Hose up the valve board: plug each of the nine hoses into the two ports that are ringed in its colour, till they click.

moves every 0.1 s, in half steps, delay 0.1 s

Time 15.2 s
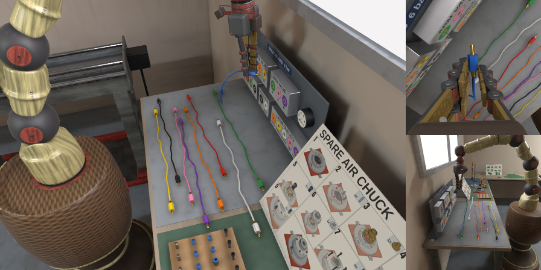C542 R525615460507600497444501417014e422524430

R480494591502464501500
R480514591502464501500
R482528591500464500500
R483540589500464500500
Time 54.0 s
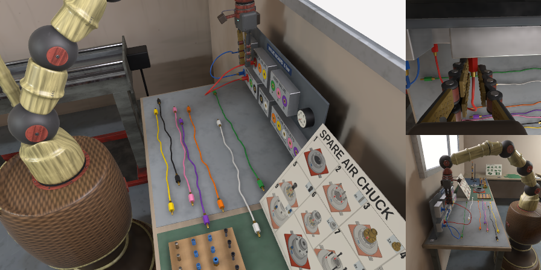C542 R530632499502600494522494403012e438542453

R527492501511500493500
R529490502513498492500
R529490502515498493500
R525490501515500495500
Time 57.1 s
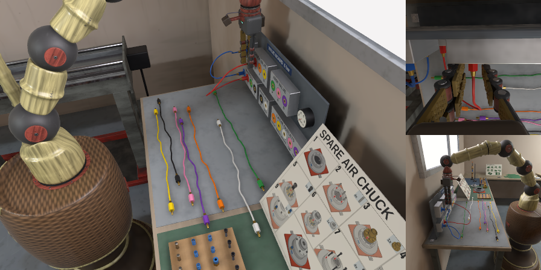C542 R532632499499600507522508403027e439541449

R482472491501502498500
R466452483501508498500
R453436471500514500500
R449432452500524500500
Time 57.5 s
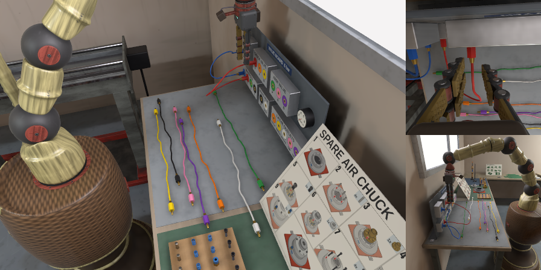C542 R527625497500600508518508402026e434536447

R453442435498534499500
R462460416498538499500
R472478405500538500500
R481498400499538502500
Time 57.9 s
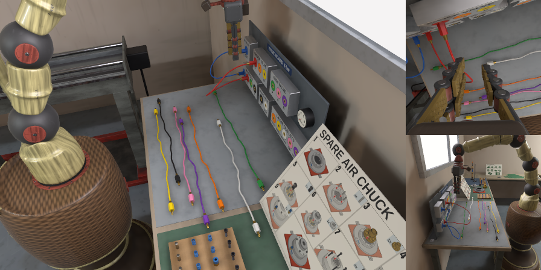C542 R518615482503600507493507400026e421525438

R489510399497538501500
R495522401498536499500
R499528402498536499500
R501534403496538499500
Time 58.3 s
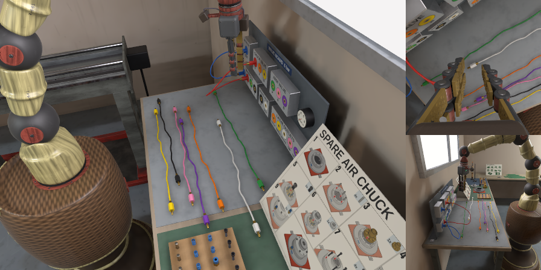C542 R516618461505600506466507406026e415521429

R504540406496538499500
R509544410498536499500
R511548410498536499500
R512552413497538501500
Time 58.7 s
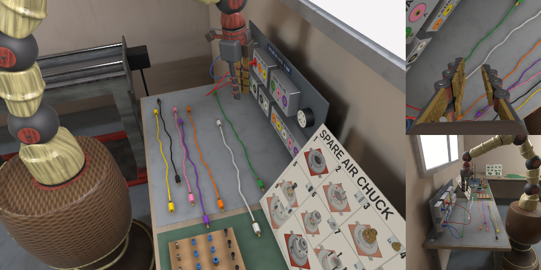C542 R518628441506600503441506419026e415521423

R511552417496538501500
R512556419496536499500
R513560422496536499500
R514564424498538499500
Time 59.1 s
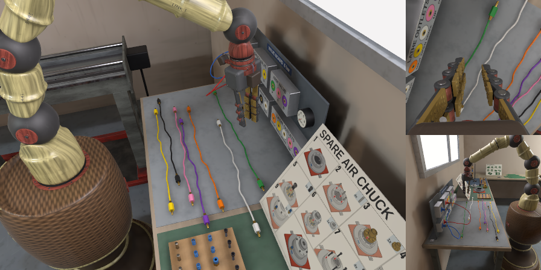C542 R521640423506600499421504439026e421525419

R515566429498538499500
R513570434496536499500
R513574441496534499500
R510576453498530499500
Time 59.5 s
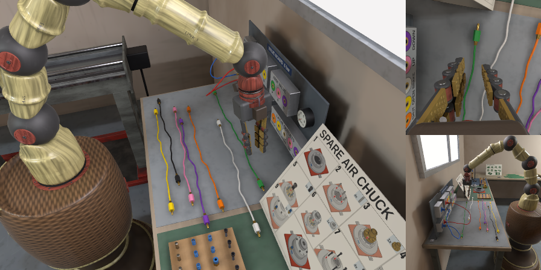C542 R525658406505600496406503466026e432533412

R510572465498522499500
R507552481499512497500
R500532494
R497512501
